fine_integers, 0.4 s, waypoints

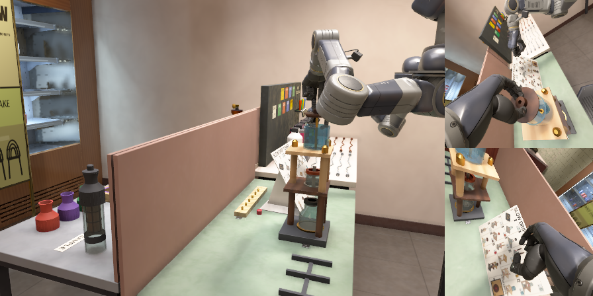R 418 -296 324, 0 0 -100, 76 65 0, 11, tips 18 29 107, 18 65 108, 6 43 74, -10 40 66, -22 39 59. L 387 54 449, 1 0 -100, -27 96 0, 20, tips 15 -30 124, 23 -66 125, 6 -66 125, -10 -43 56, -22 -42 51. Base. Camera 262 1254 559, 35 -91 -21, -93 -36 1
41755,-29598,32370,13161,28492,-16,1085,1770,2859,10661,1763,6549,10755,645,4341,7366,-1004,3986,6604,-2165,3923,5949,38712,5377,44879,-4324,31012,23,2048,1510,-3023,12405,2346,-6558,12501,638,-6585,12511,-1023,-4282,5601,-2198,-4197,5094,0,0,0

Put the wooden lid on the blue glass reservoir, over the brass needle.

41727,-29616,32375,13160,28491,-16,1124,1767,2866,10660,1784,6495,10786,645,4347,7383,-1008,3977,6605,-2146,3925,5954,38415,5900,42249,-4323,31014,24,559,1591,-3917,12190,2305,-6229,12411,620,-6143,12357,-1058,-4234,5566,-2160,-4194,5087,-2,2,-3
